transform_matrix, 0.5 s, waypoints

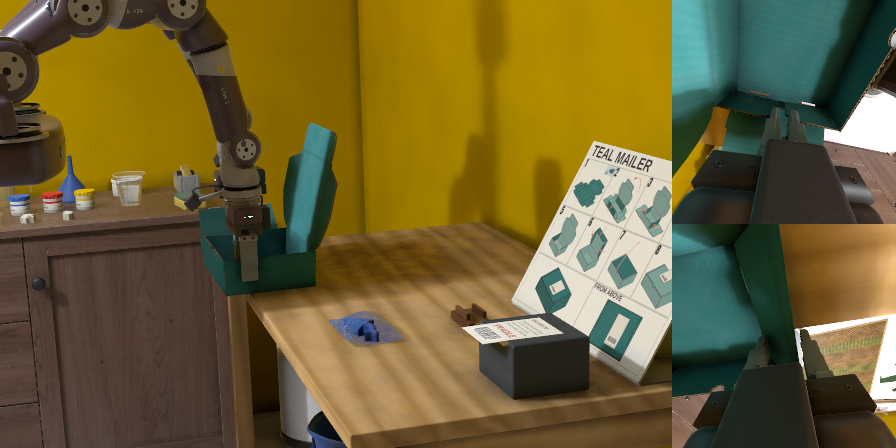R 455 -103 820, 0 0 -100, 2 -100 0, 45. L 489 118 845, 1 0 -100, -100 -6 -1, 13. Base. Camera 132 -2035 1322, 24 95 -21, 97 -25 -4
right matrix: 1.000 0.022 0.005 0.455 0.022 -1.000 -0.004 -0.103 0.005 0.004 -1.000 0.820; gripper: 0.045
left matrix: 0.056 -0.998 0.008 0.489 -0.998 -0.056 0.004 0.118 -0.004 -0.008 -1.000 0.845; gripper: 0.013
base: 0.000 0.000 0.000

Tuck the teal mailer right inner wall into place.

right matrix: 1.000 0.022 0.001 0.455 0.022 -1.000 -0.006 -0.107 0.001 0.006 -1.000 0.796; gripper: 0.032
left matrix: 0.055 -0.998 0.006 0.489 -0.998 -0.055 0.003 0.118 -0.002 -0.006 -1.000 0.840; gripper: 0.017
